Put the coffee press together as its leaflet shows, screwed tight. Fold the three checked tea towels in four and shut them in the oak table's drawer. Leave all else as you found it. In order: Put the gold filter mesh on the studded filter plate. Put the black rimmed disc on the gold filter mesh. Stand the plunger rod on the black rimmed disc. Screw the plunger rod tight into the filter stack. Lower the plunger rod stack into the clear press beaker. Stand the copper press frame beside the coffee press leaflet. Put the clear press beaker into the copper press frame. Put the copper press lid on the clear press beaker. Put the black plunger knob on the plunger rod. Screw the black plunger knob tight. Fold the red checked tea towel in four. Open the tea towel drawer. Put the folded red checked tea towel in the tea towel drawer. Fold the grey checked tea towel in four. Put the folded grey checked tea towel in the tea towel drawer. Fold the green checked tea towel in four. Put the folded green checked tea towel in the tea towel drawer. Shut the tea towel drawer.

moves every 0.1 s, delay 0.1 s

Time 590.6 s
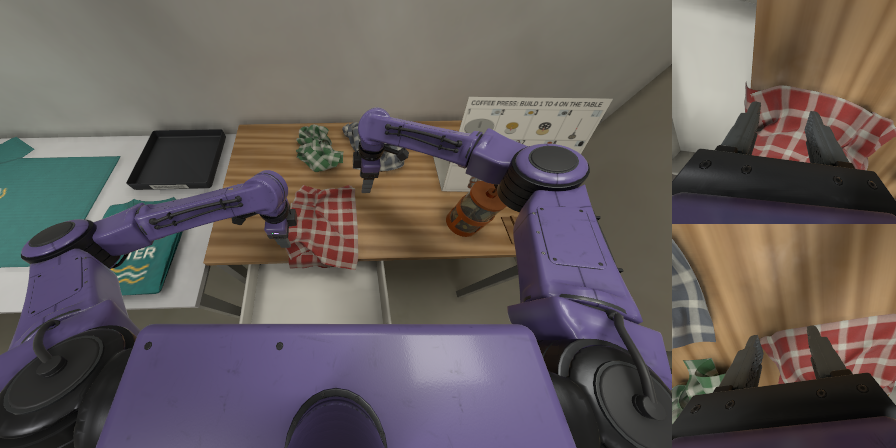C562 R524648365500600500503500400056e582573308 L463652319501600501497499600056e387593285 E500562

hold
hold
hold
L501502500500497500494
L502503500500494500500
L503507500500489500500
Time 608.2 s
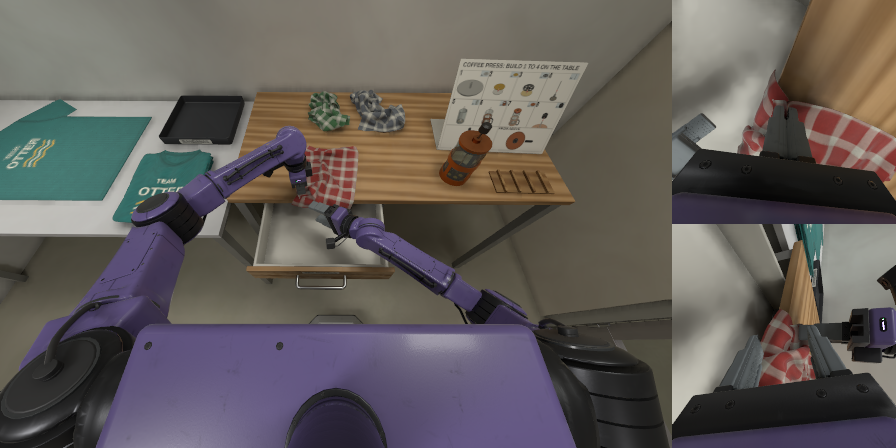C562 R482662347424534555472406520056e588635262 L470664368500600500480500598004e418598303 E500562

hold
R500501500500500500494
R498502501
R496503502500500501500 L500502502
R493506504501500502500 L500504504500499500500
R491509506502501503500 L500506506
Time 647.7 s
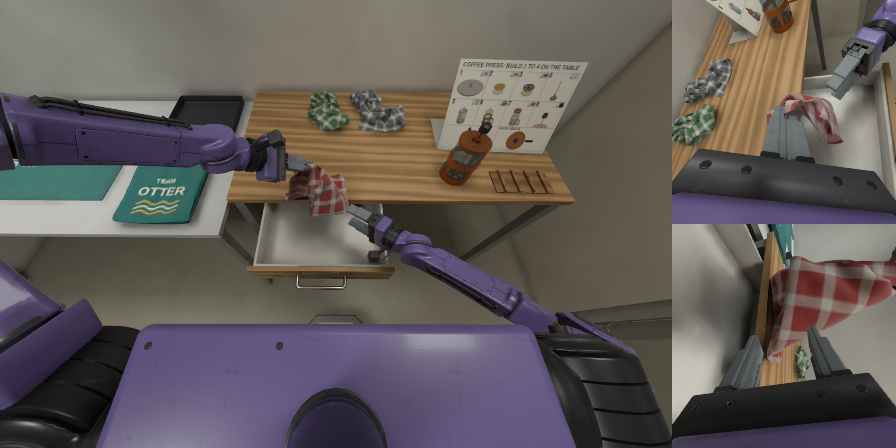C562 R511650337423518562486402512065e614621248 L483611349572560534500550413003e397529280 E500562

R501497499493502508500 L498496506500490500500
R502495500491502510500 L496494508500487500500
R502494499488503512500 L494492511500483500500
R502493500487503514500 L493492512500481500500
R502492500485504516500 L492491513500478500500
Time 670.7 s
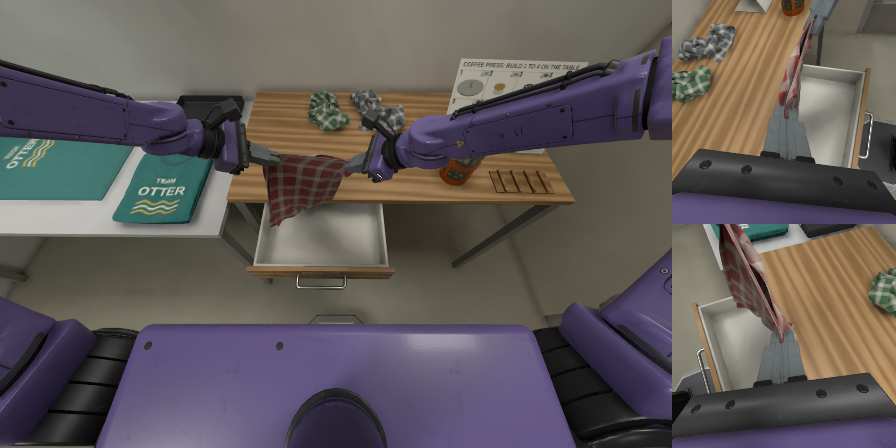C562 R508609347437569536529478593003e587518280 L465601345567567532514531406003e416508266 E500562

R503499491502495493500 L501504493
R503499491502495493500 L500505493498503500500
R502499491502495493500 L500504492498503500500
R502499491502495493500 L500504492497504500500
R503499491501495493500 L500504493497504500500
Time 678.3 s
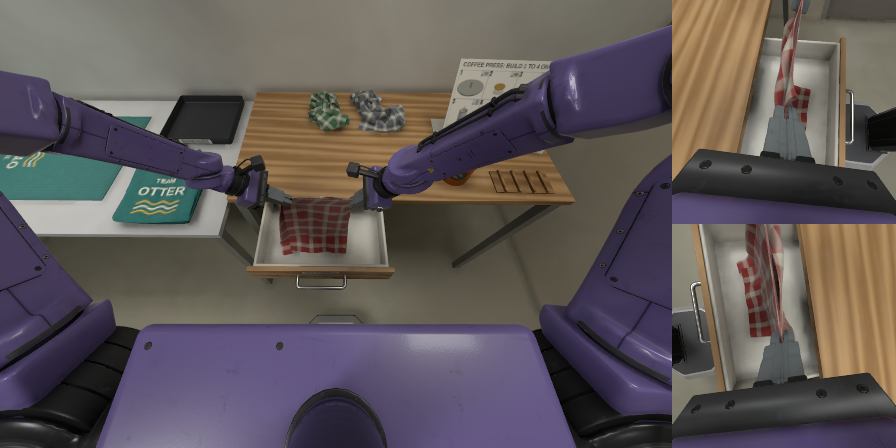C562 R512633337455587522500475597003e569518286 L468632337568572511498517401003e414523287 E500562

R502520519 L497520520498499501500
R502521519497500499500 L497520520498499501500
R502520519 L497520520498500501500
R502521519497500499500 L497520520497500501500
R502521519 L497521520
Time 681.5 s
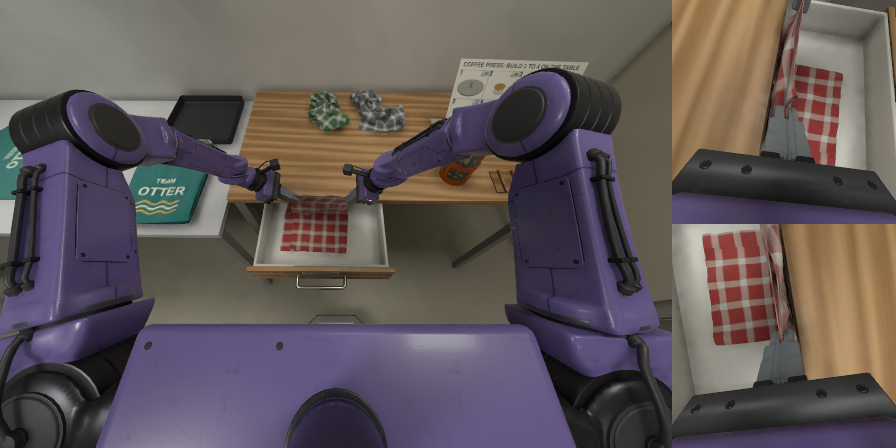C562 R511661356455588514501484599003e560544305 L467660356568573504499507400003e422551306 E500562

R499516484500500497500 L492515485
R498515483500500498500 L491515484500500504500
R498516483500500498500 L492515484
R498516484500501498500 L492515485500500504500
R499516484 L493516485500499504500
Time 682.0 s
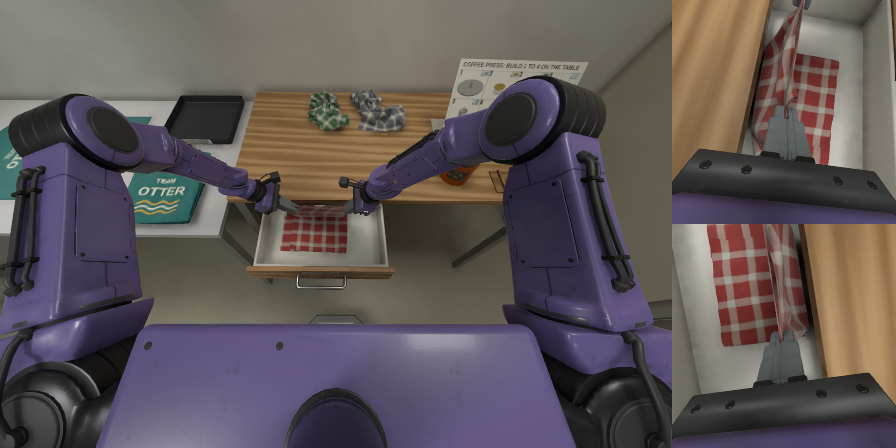C562 R509667350457589514501484599003e560547306 L465666350565576505499507400003e420552306 E500562

R499516485500501497500 L493516486e500503501
R500516485 L493516486500499503500
R500517484500500497500 L493516487500499504500
R500517484 L493516487
R500517485500500498500 L494517486500500504500
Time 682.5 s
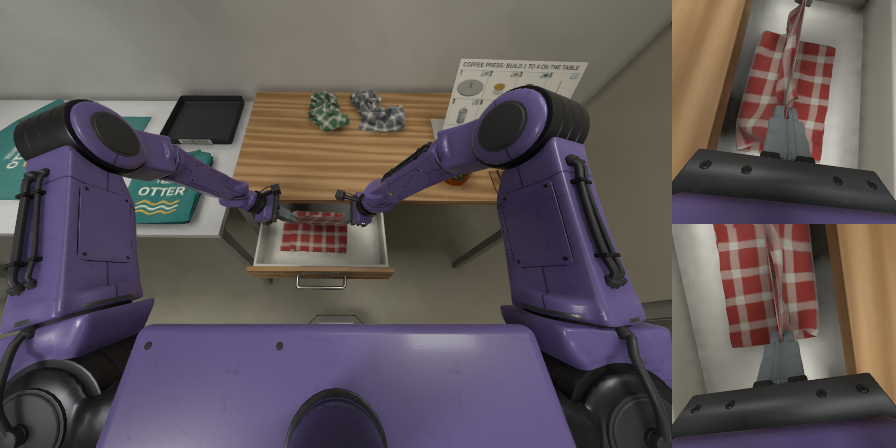C562 R508674343460590515501484599003e560550307 L463673344563578505500507400003e419554306 E500562

R500517485499501498500 L494517486500500504500
R501517485499501497500 L494516487
R501516485 L494515488500499503500
R501515486500500497500 L495514489500499503500
R502512489 L495512491
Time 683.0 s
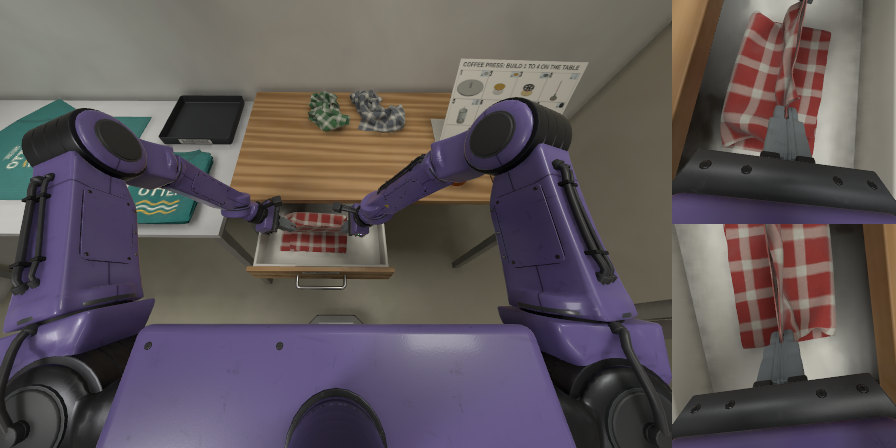C562 R507680337462591514501485599003e559555308 L462679338561579505499507400003e417557306 E500562

R502509492 L496509494500500503500
hold
hold
R503502499 L496502500
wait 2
R502504498501501499500 L496503499501499502500
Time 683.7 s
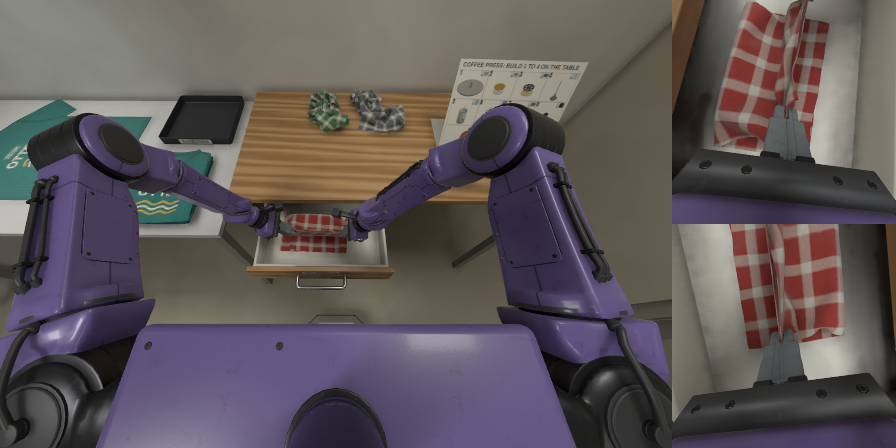C562 R507683335463592515501485599003e560557309 L462682336559580505499507400003e417559306 E500562

R502506496502501499500 L495506497502499503500
R502510494503501498500 L494509494503499503500
R502512492504501498500 L494511493504499504500
R502513491505501498500 L494513492505499504500
R502513491506501498500 L494514492506499505500
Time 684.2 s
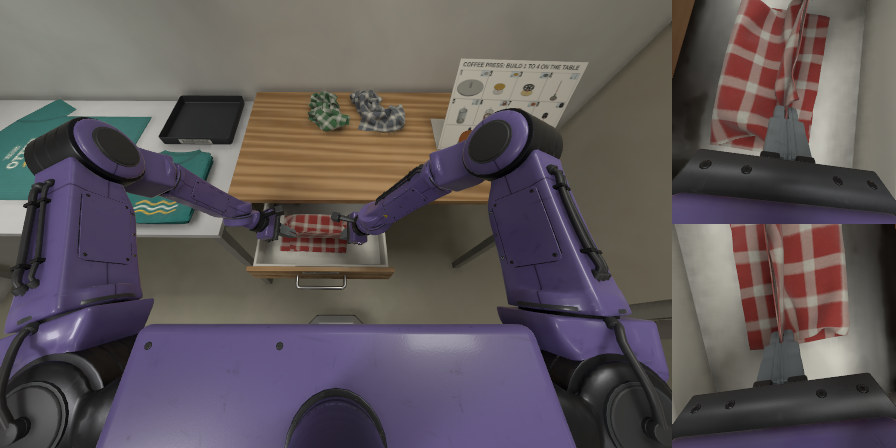C562 R507685333464591518501481598003e562560309 L462684334558581508499510401003e414561306 E500562

R502513492506501498500 L494514491506499505500
R502513492506501497500 L494513492506499505500
R501512492505501498500 L494511492505499504500
R501509494505501498500 L494509495504499504500
L495506497
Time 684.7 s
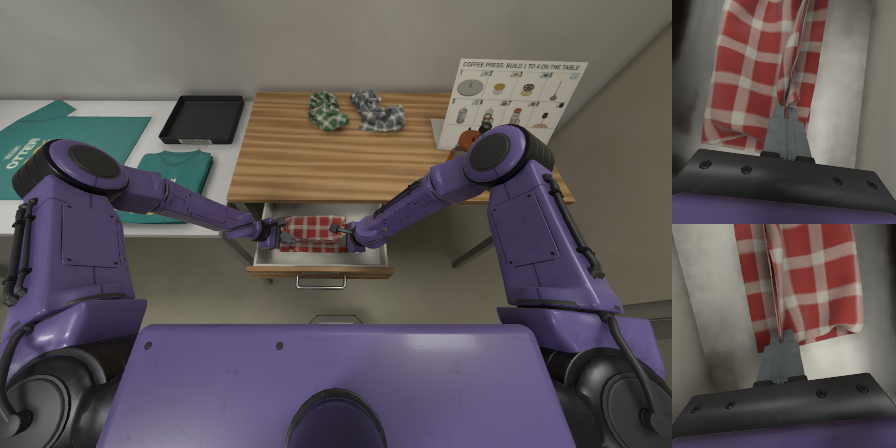C562 R506690330465590526501473596003e566567310 L461689331554583515499518402003e403567302 E500562

hold
hold
R503502500 L495503500500499502500
hold
hold
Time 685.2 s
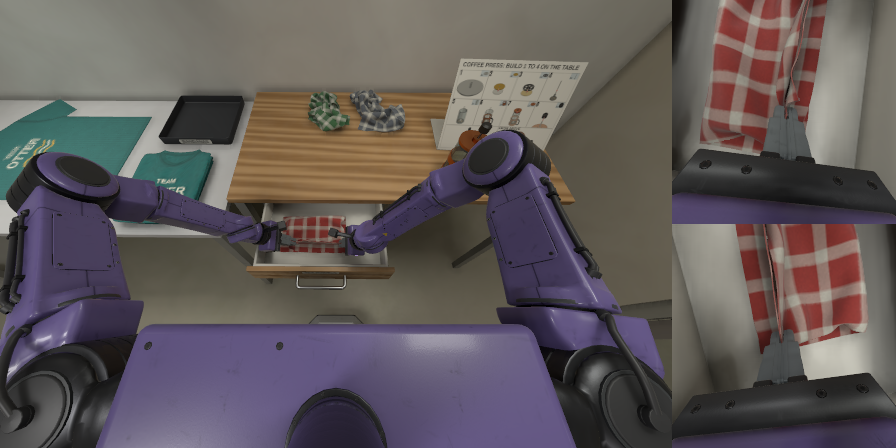C562 R506691329466590528501471596003e566569310 L461690330553583517499521402003e399570300 E500562

hold
R503502500500500499529 L495503500500499502529
hold
hold
hold
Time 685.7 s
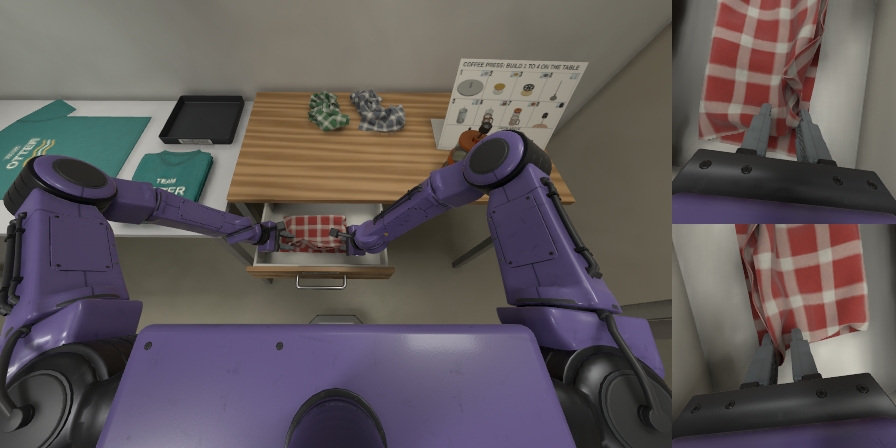C562 R507691329466590528501471596032e567569310 L460690330552583518500521402032e398571299 E500562

L501500500
hold
hold
hold
R500501499
R501499497 L498499497
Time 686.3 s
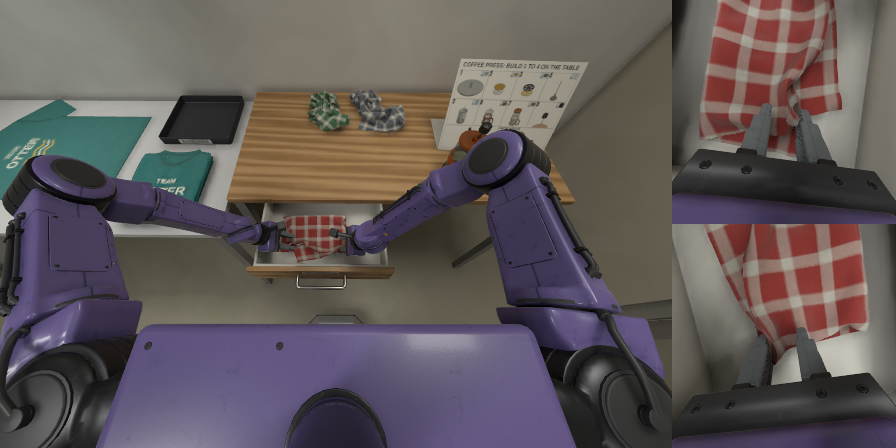C562 R507691329467590528501471596032e566569310 L460690330552584518500521402032e398570299 E500562

R503497494 L496497494
R505491492 L493492491
R507485490 L491487490
R508478491 L489480492
R509474493 L488476493
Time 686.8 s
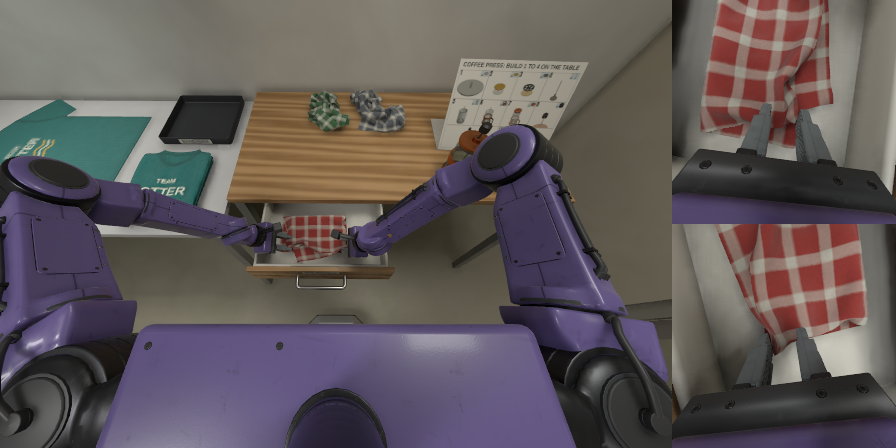C562 R509688326467590528501470596032e569567310 L458687327552584518500521402032e395568296 E500562

R509473496 L489473498
R510473498 L490473500
R510473500 L491473503
R510473502 L491473504e519462502
R510473504 L492472505e521463501
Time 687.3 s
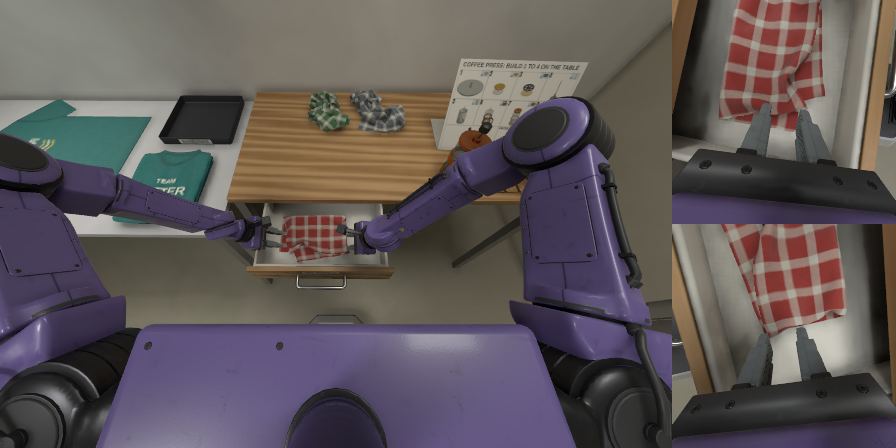C562 R513675325467590528501470596032e573555308 L453675327552583518500521402032e395555294 E500562

R510473506 L492472505e521464499
R510474508 L493474506e518469497
R510477508 L493476506e516473496
R507482508 L495481506e513479497
R505488506 L497487505e509485497
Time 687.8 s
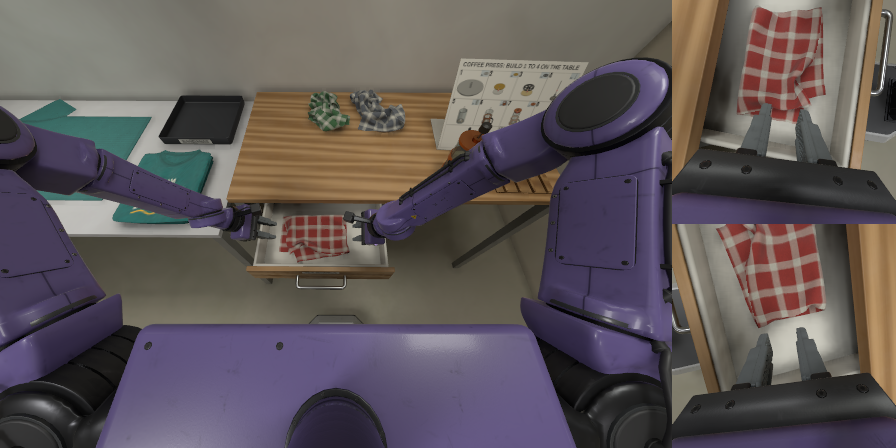C562 R517664328466590528501470596032e575542303 L449663329552584518500521402032e403540293 E500562

R503494504 L498494503e506492499
L499498501e503497499
Le501499500
hold
hold
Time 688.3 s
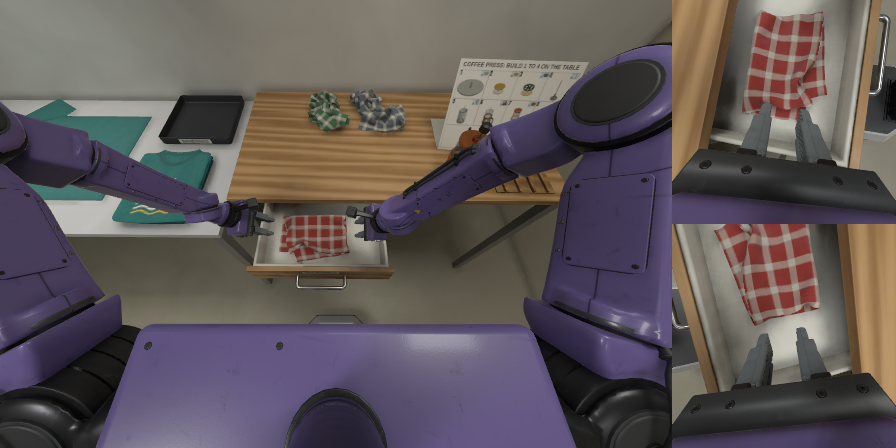C562 R518661329467590528501471596032e575538301 L449660330552584518500521402032e405536293 E500562

hold
hold
L501501500
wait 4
Re506503500
Re515508500
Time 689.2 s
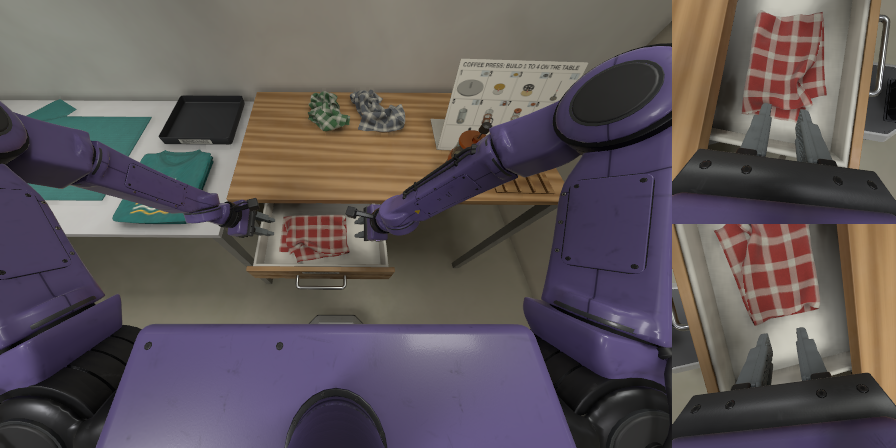C562 R518661329467590528501471596032e575539301 L449660330552584518500521402032e405537293 E500562

Re526514500
Re530519500
Re534523499
Re535529498
Re536533496
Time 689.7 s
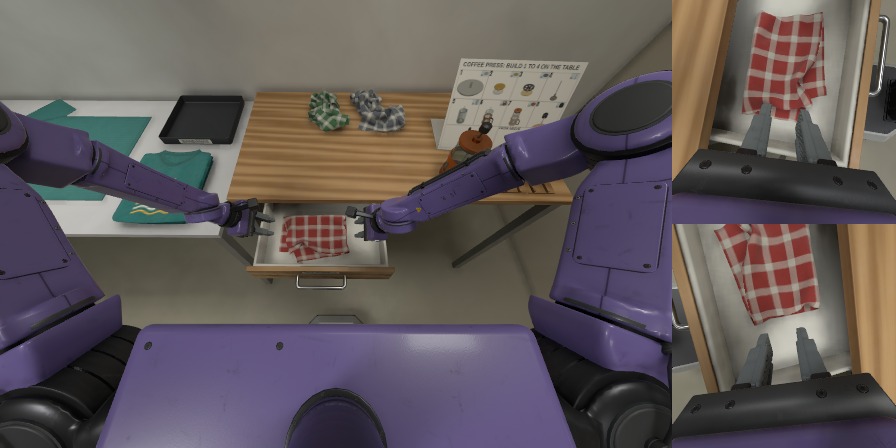C562 R518661329467590528501471596032e584544301 L449660330552584518500521402032e405536293 E500562

Re538536493
R500501500e536540491
Re534542489
Re529543488
R500501500e527544486
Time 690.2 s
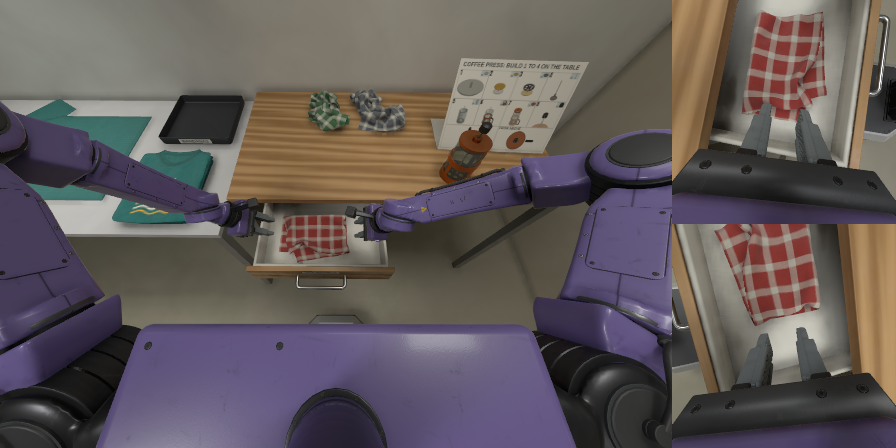C562 R518661329467590528501471596032e600560298 L449660330552584518500521402032e405536293 E500562

Re523543484
Re520544483
Re516541483
R500501500500500500512e510535486 L500501500500500500510
R499501500500499499500e504520493 L500500500500500499500
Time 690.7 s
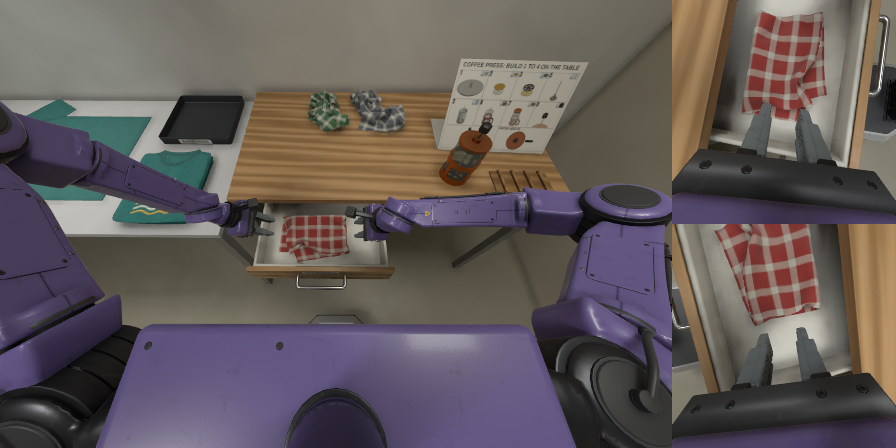C562 R518661329467590528501471596032e610578292 L449660330552584518500521402032e405537293 E500562

R496501499499497499500e498508500 L498499500499499498500
R491501498498494498500e493499507 L497497500499498497500
R487501498497491497500e488498511 L495495500499497495500
R484501498497488496500 L494492500499496494500
R482501497496485495500 L493490500499495492500
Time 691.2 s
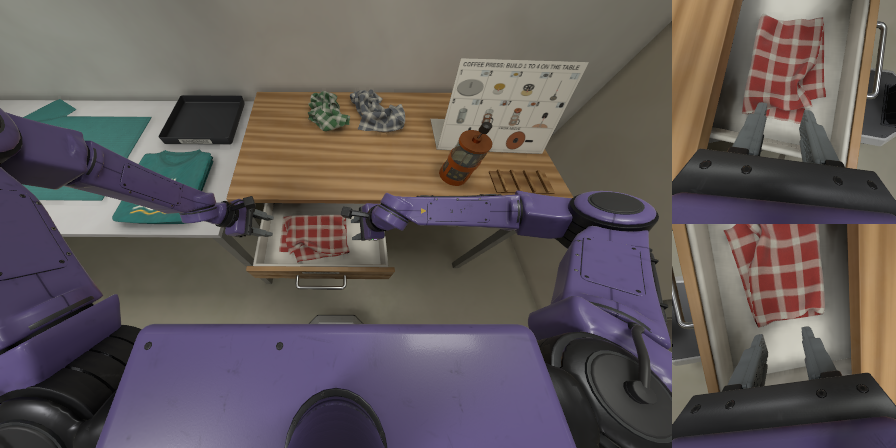C562 R515661329467592523493473596044e609583292 L448659330555582518503520402042e404536292 E500562

R479502495495483494500 L492489500499494491500
R478502495494481493500 L491489500499494490500
R477502495494480492500 L491488500498493489500
R476502495494478492500 L491488500498493488500
R476502495494478492500 L492487500498493488500
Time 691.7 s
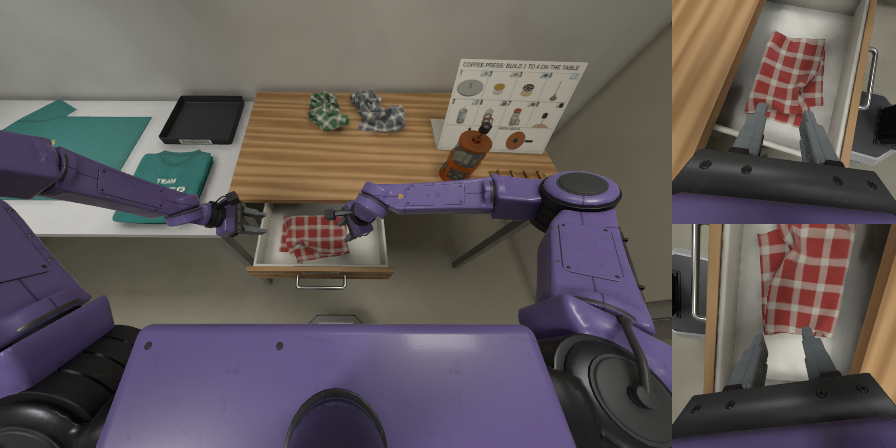C562 R506662327473596508465483592044e598581300 L444654330564574522515517403042e398536287 E500562

R477502494493478492500 L492487500498493488500
R478502494493478492500 L492487500498493488500
R479502494494478493500 L492488499498493488500
R479502495497478494500 L492489499498493488500
R479503496499477495500 L493489498498493489500
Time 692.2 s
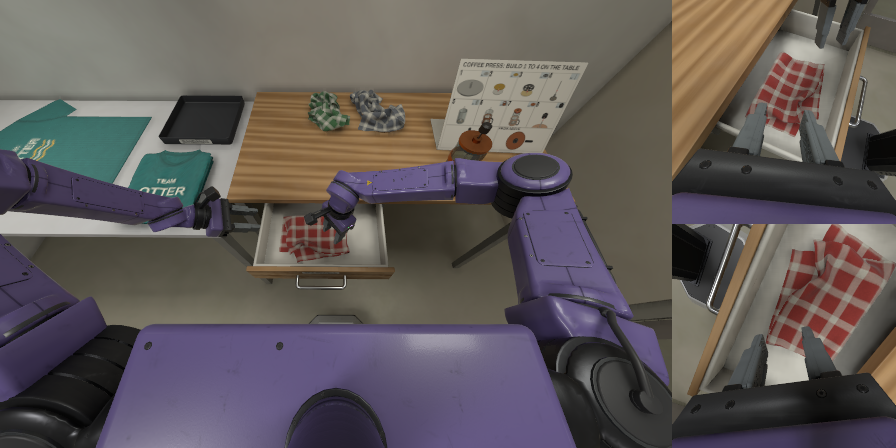C562 R496663324484598491435497576044e581578307 L441648330574562528527510404042e391537282 E500562

R479504496502477496500 L494488499499492489500
R479505496504476497500 L495489498499492488500
R479506496505476498500 L495490498499493488500
R478508496505476499500 L495490498499493488500
R479510497505477499500 L495490498502494489500
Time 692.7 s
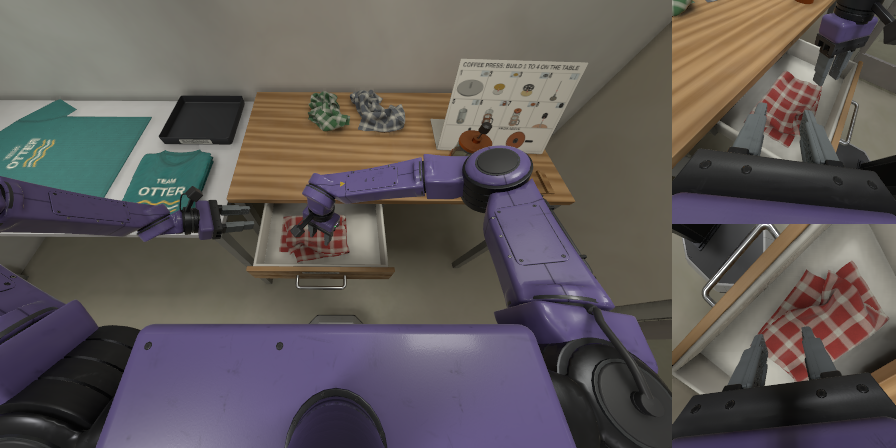C562 R487664323493599491413499549044e567577310 L438642330580549535539502408042e384540275 E500562

R480511496505477499500 L496490498504494489500
R481513496505476498500 L496490498506495489500
R482514496505476498500 L496490498507495488500
R483516496505476498500 L496490498507495488500
R486517496504478499500 L496491498506495489500
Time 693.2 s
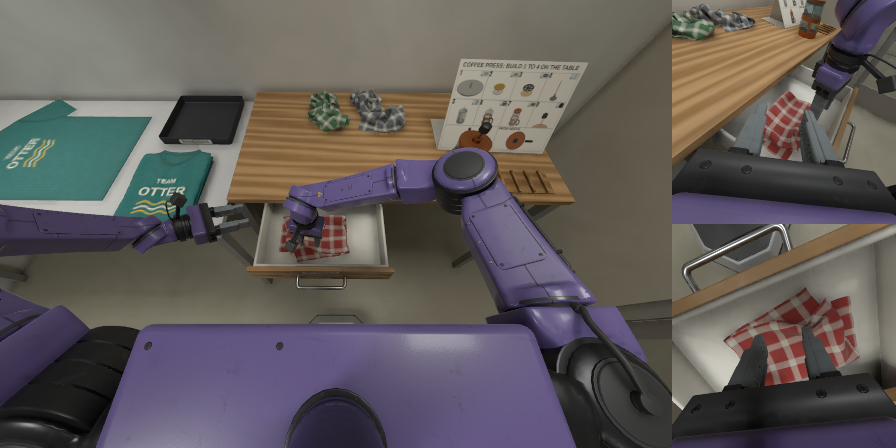C562 R478669321498600496401499515044e555578310 L436638329583533545547501412042e377545268 E500562

R488519496504479499500 L496491498506495490500
R492523496503481499500 L497492497505495490500
R493529496502484500500 L498494497505495491500
R494533496501487500500 L498495497505496492500
R496534497500490500500 L498496498504497493500
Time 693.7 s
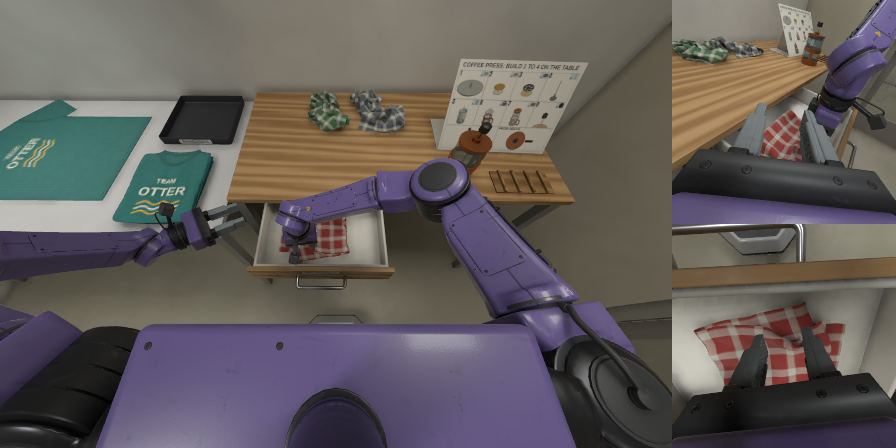C562 R474679320500600500401500486044e546582308 L435634328583516553554500416042e372552261 E500562

R497529498500492500500 L499496499503498495500
R499521498500494501500 L499498499502498496500
R499513499 L500499499
hold
R500503500
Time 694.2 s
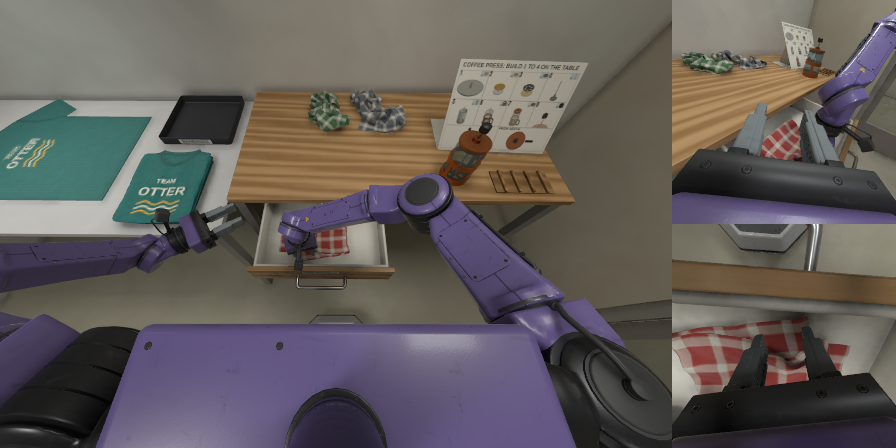C562 R473689319500600500403500476044e543589306 L434632327582509556556500417042e370556257 E500562

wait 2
R501505500
R501509500500499499500
R501513500
R501514500
R501514500
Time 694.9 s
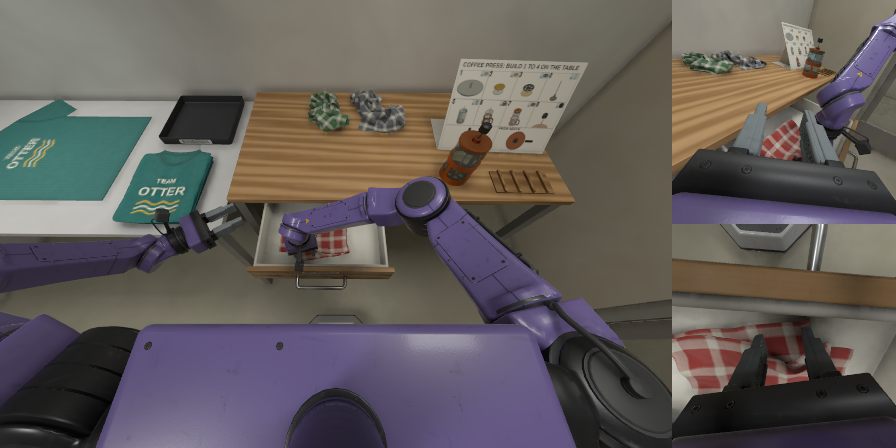C562 R473691319501600500403501475044e542591305 L434632327582509556556500417042e370556257 E500562

R501513500
R501509500
hold
hold
L500501501
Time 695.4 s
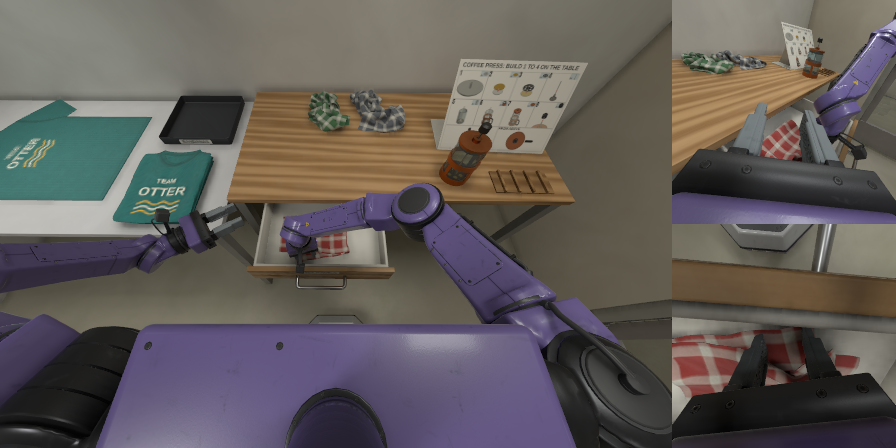C562 R473695319501600501403501475044e541594304 L434632327582509556556500417042e370556258 E500562

hold
hold
R500504500
R500505500
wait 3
R501504500499500501490
hold
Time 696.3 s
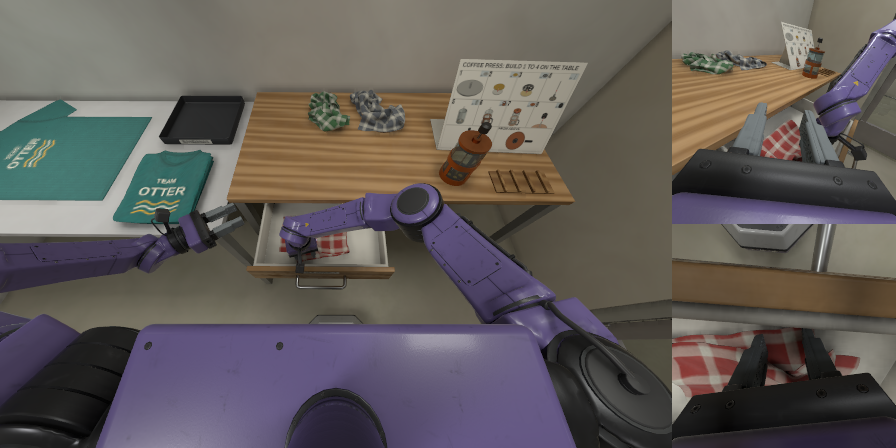C562 R473695319501600501403501475044e540594304 L434632327582509556556500417042e370556258 E500562

hold
R500504499
R500504499499500500492
hold
R500504499499500500497
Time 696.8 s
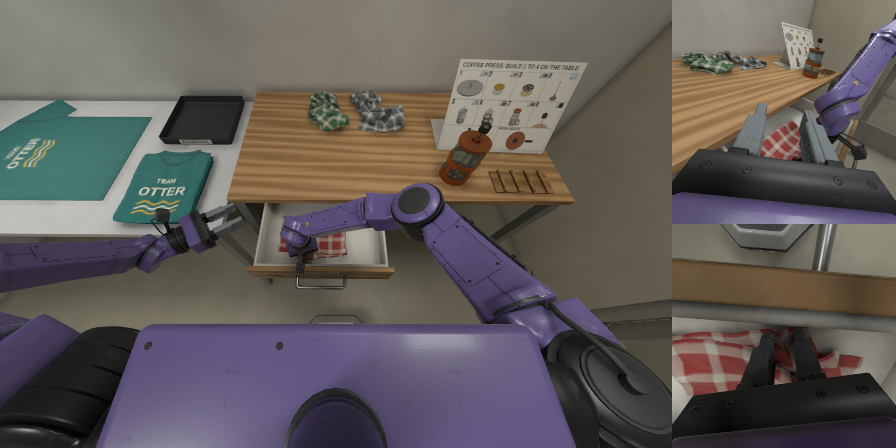C562 R473695319501600501403501475026e540594304 L434632327582509556556500417042e370556258 E500562

hold
R500504499499499501493
hold
R500504499499500501497
hold
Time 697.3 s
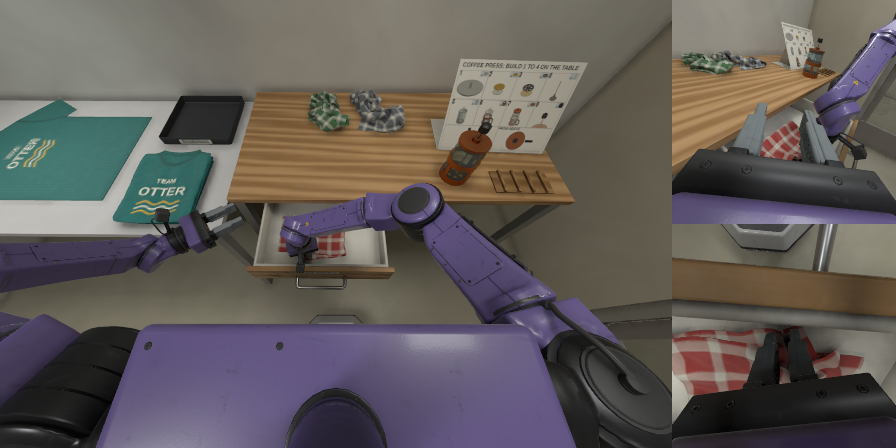C562 R473695319501600500403501475017e541594304 L434632327582509556556500417042e370556258 E500562

R500504499500500500493
R500504499500500500493
R500504500500500500495
hold
hold
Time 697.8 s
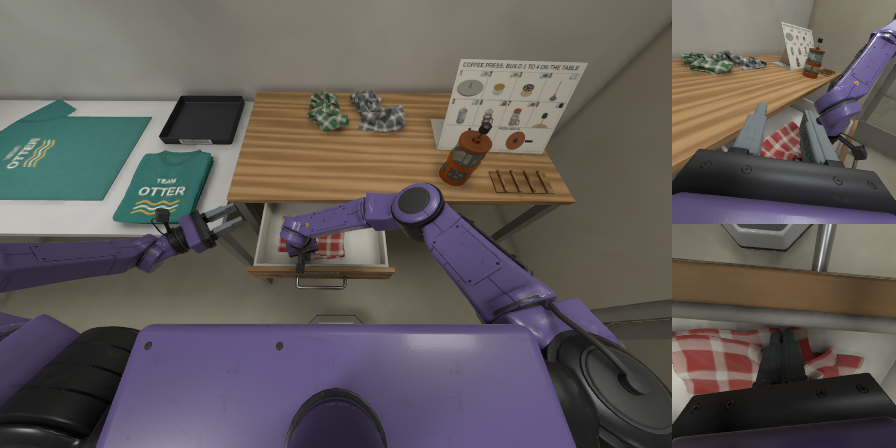C562 R473695319501600501403501475003e541593304 L434632327582509556556500417042e370556258 E500562

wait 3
R501498500499500500500
R501491500
R502481501
R502471503499500501500
R502465504499502501500
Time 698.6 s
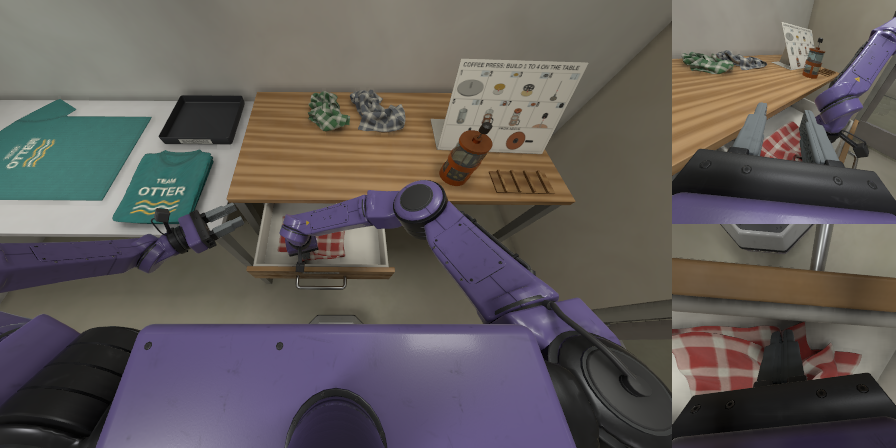C562 R473692319500600500403500475003e542591305 L434632327582509556556500417042e370556257 E500562

R502463505499505500500
R502464506499508500500
R502464508499509500500
R503465510499509500500
R503466510500508500500
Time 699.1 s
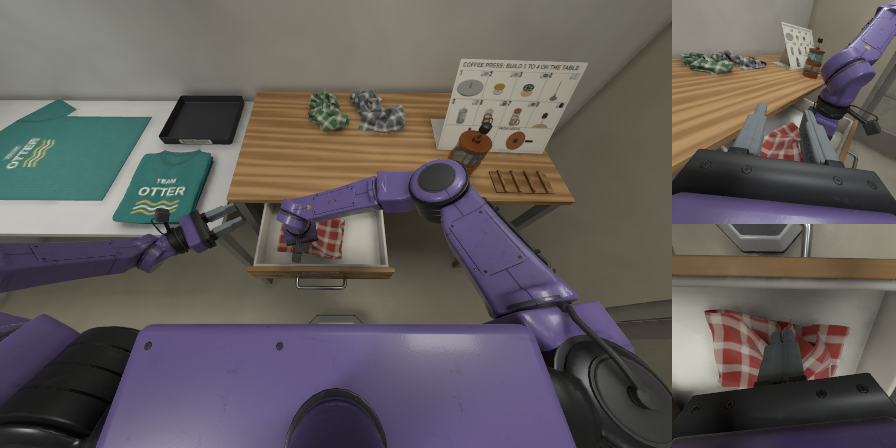C562 R474677321499600499402499482003e547581308 L434632327582509556556500417042e370556257 E500562

R503472509500507500500
R502479507500505500500
R501489504
hold
hold
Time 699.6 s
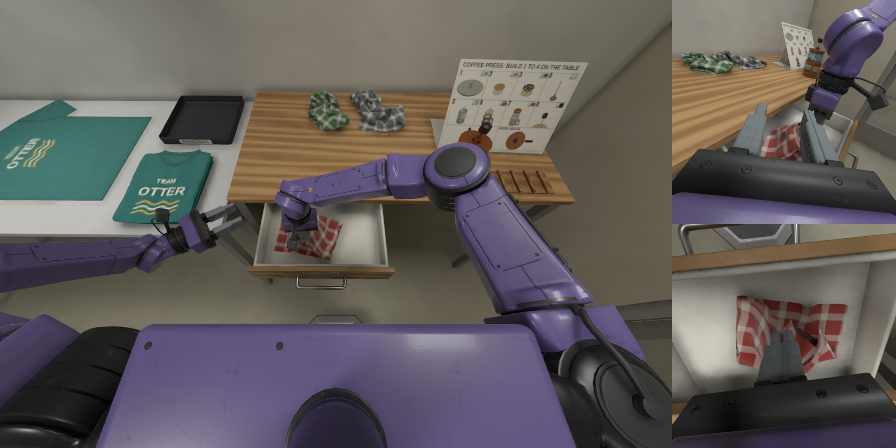C562 R475665325499600499400499492003e550575309 L434632327582509556556500417042e370556257 E500562

hold
hold
hold
hold
hold
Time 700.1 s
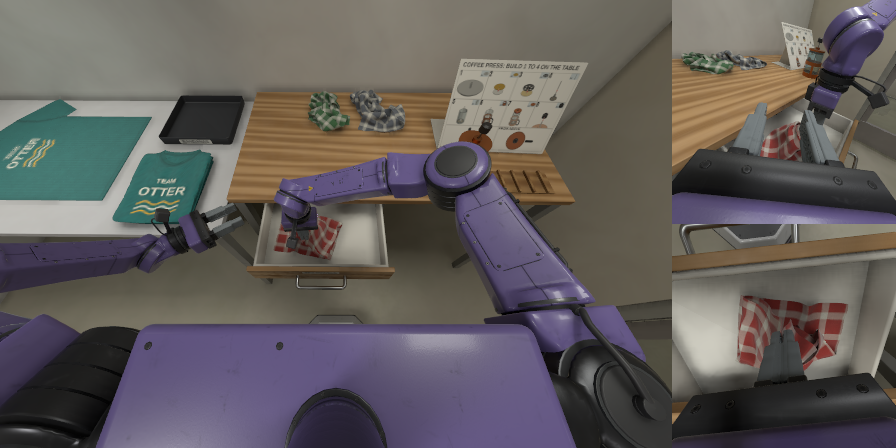C562 R475665325499600499400499492003e550574309 L434632327582509556556500417042e370556257 E500562

hold
hold
hold
hold
R500500500500501500500
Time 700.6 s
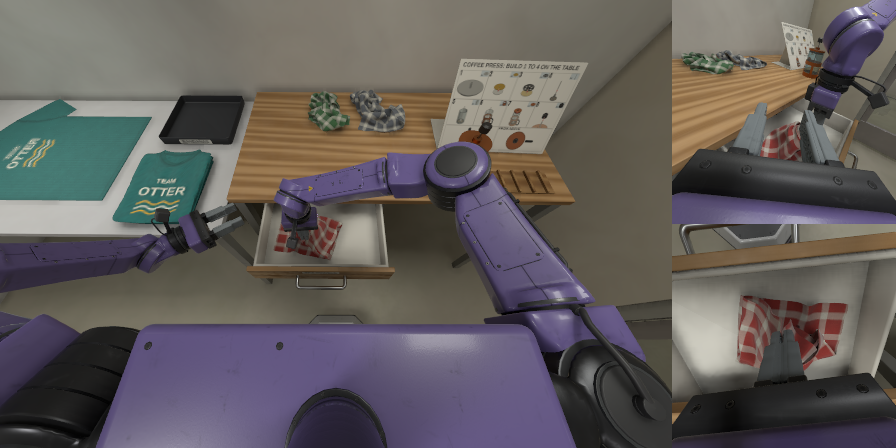C562 R475665325499600499400499492003e550574309 L434632327582509556556500417042e370556257 E500562

R501498501500502500500
R501496502500504500500
R502493502500506500500
R503490502500508500500
R504487503500510499500
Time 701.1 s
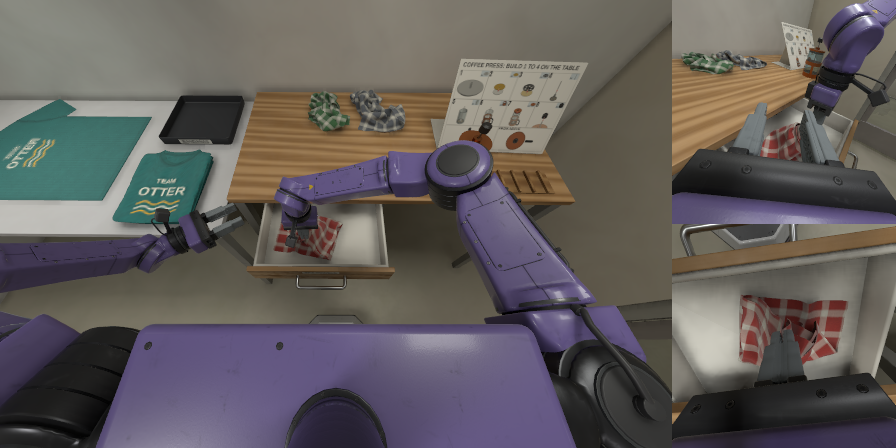C562 R475663325499600499400499495003e550574309 L434632327582509556556500417042e370556257 E500562

R504484504500512499500
R504482505500514499500
R505480505500516500500
R506478506500517500500
R506476505500519500500e510492501
